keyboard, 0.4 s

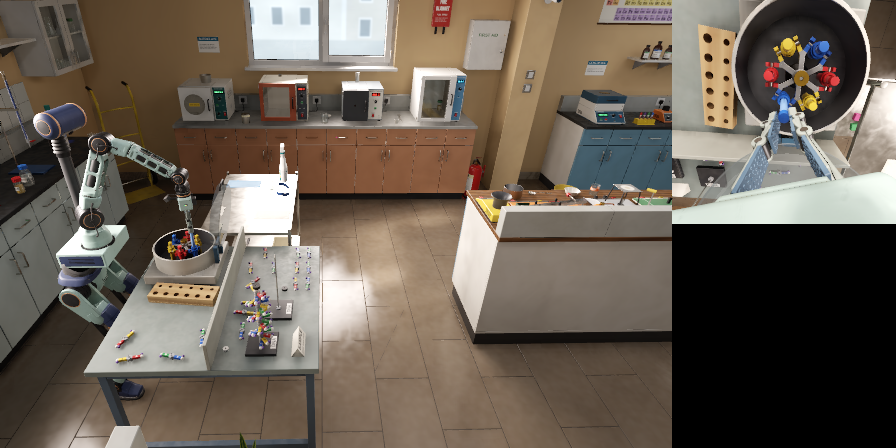R -719 1086 1797, 0 100 0, -36 0 93, 18. Base. Camera 1351, 1 51 86, 100 -1 0

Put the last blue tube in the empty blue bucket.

> d1 f53 x5
